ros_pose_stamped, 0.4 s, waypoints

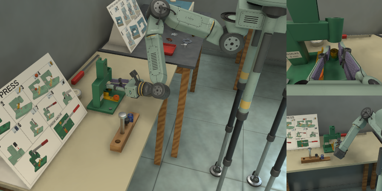R 716 268 65, 97 -18 -17, -18 -98 1, 23. Base. Camera 299 1324 788, 20 -80 -57, -96 -27 4
pose: {position: {x: 0.7157, y: 0.2675, z: 0.0646}, orientation: {x: 0.763, y: -0.068, z: 0.640, w: 0.061}}
gripper: {position: 0.0232}
base: {forward: 0.0000, left: 0.0000, turn_left: 0.000}

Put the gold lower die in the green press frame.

pose: {position: {x: 0.7264, y: 0.2651, z: 0.0653}, orientation: {x: 0.763, y: -0.068, z: 0.640, w: 0.061}}
gripper: {position: 0.0003}
base: {forward: 0.0001, left: 0.0002, turn_left: 0.000}
